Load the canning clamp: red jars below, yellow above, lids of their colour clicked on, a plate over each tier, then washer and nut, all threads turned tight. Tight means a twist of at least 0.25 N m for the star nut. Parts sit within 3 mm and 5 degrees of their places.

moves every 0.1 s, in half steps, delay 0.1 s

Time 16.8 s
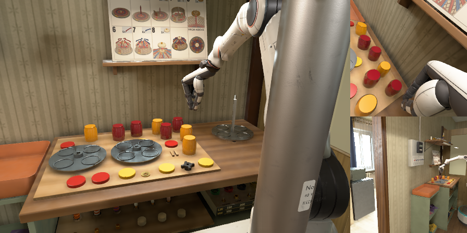C519 R520578510499600500429499570000t521554676i525571678m509562601r486557589l470556581e553490390

R480504467500494500500t500501499i499506501r500501500l501501500
R465510448500490500500t500492500i498520503m500500502r500500502l500500502
R455514433500484500500t500483500i498525502m500500505r499500503l500499503
R444518421500482500500t500483500i497526501m500500505r499500503
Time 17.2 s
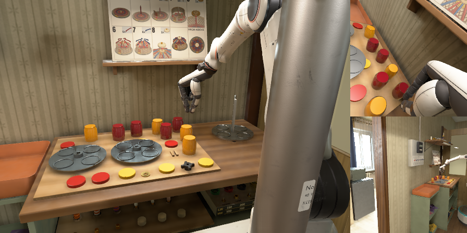C519 R513581499499600500423499564007t521546676i523585681m509562603r486558591l470556582e551487384

R443518420500482500500t500490500i498517499r500500503l500500502
R443520420498482501500i499505498
R450526427497484500500
R463542445497488500500t501501500
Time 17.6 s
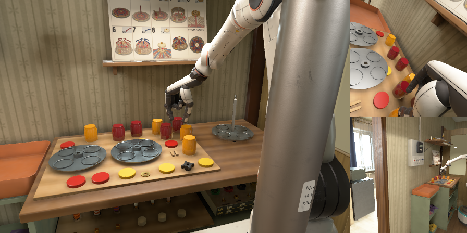C519 R501586483500600500416500554023t521536676i522598679m509562606r486558594l469556584e549483375

R474556461498490501500
R486552475
R494536487
R498518494500498500500t500501500
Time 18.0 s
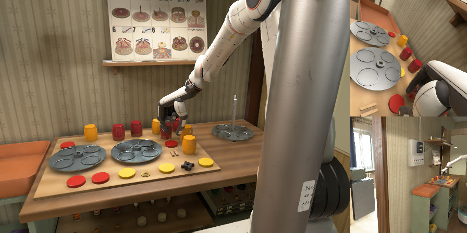C519 R497596477500600500414500550022t521537676i522597678m509562606r486558594l469556584e548483376

hold
hold
hold
R503516500500502503500
R503532500
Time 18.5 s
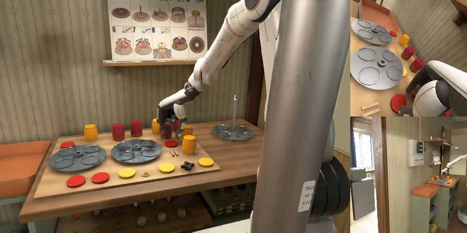C519 R496597477500600500413500549021t522537676i522597678m509562606r486558594l469556584e547484377

R503536497
R502526499
R502514499
hold
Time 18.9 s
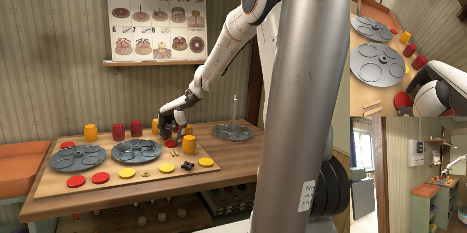C519 R497603477499600500413499550021t522537676i522597678m509562605r486558594l469556584e547485379

Rr500499500
hold
Ri500499500
Rt500503500i500497500
hold
Ri500497500
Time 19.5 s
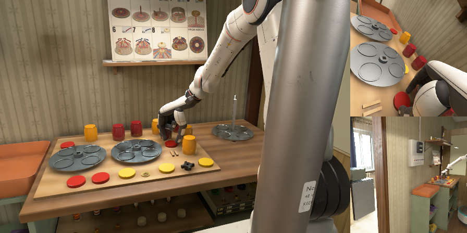C519 R497604477498600502413498550019t522539676i522596678m509561605r486557594l469556584e547485379

Rt500502500i500497500
Rt500502500
Rt500502500i500497500
Rt500503500i500497500
Ri500497500
Rt500503500i500496500
Ri500496500
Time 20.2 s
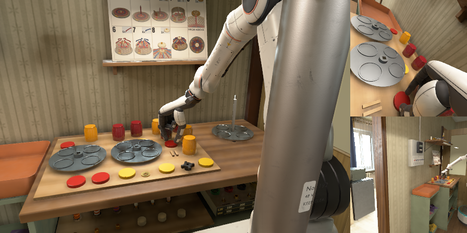C519 R497604477498600502413498550011t522544676i522590679m509561605r486557594l469556584e547485379

Rt500501500i500498499
Rt500504499i500494498m500500498r500501497l501500498
Rm500500496r500501496l501500497
R503506497t500505499i500495499m500500496r500500496l501500497
Rt500504499i501496499m500500496r500500496l500501497
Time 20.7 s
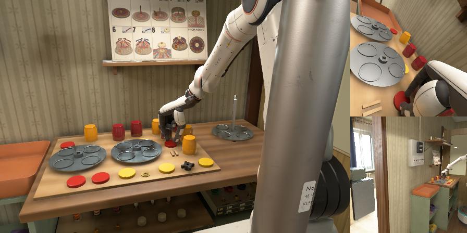C519 R497604477499600501413498550004t522548675i523583677m509562602r486557591l470556581e547485379

Rt500504499i501496499m500500496r500501496l500501497
Rt500504499i500495499m500500496l500501497
R503504497t500504499i500495499m500501496r499501497
R503500497t500505499i500495499r499501497l500500498
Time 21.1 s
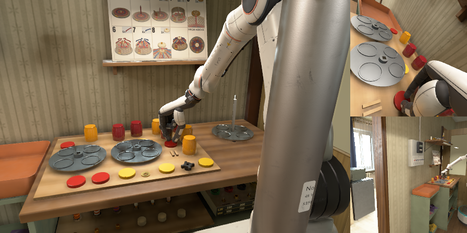C519 R497604477499600501413498550000t522553674i523577676m509562597r486558587l470557578e547485379

R503494497t500505499i501495499m500501498l500500498
R502486499t501505499i501495499m500500498r500501497l501501498
Rt501506498i501495498m500500498l501501498
Rt499495503i499506503m500499511r500498510l501498509
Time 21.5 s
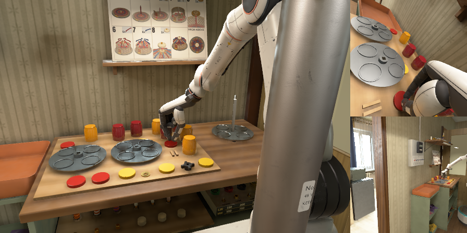C519 R497602477499600500414499550000t523556674i524574675m509563594r486559583l469558575e547484379

Rt499497503i499505503
R502498499t499498502i499503502
Rt500504501i500497501
R502494499t500496500i499505500
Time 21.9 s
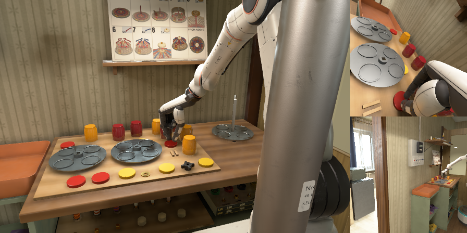C519 R497602477499600500413499550000t522553676i523579678m509562605r486557594l470556585e547485379

R502484499500496500500t500489500i499511500
R500476497500492500500t500484500i498517500
R499478498502488499500i499512500
R499484498500484500500
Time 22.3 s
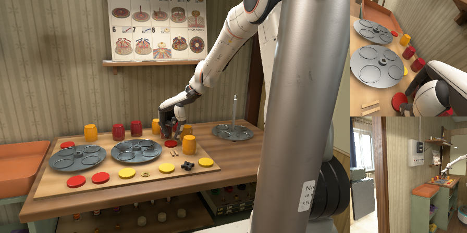C519 R497599477499600500411499545016t521540677i522593678m509562606r486557594l470556585e547484378

R499490498500486500500
R500494500500490500500
hold
hold
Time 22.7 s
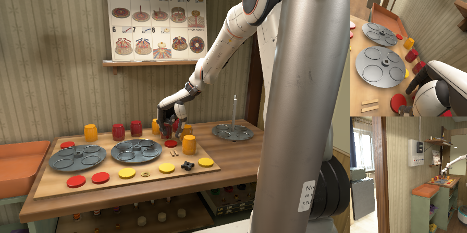C519 R496597477499600500408499538019t522538677i522594678m509562606r486557594l470556585e547485380

hold
R500516497
R500532497497498500500
R503536497
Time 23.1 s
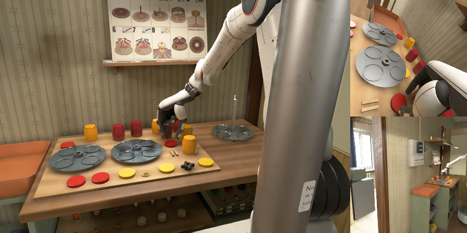C519 R496601477500600499407500538019t522538677i522594678m509562606r486557594l470556585e547486382

R502526499
R502512499
R502510496
R502508496
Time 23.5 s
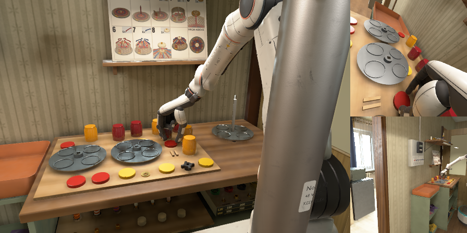C519 R496603477499600500407499537019t522538677i522594678m509562606r486557594l470556585e547487383

hold
Rt500504500i500497500
Rt500506500i500495500
Rt500506500i500495500
Rt500505500i500494500
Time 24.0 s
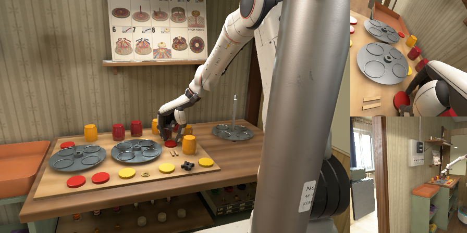C519 R496603477499600501407499538014t522541677i522592678m509562605r486557594l470556585e547487383

Rt499505500i500494500
Rt500505500i501494500
Rt500502500i501494500
Rt500499500i501494500
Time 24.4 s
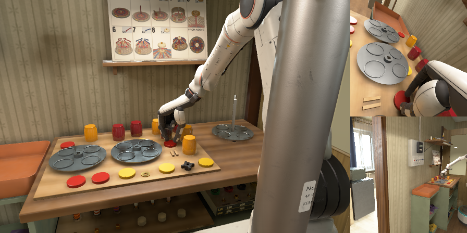C519 R496603477499600501407499538003t521548677i523584678m509562605r486557594l470556585e547487383

Ri500494500
Ri500494500
Rt500502500i500497500
Rt500508498i501494498m500500499r500500499l500500499
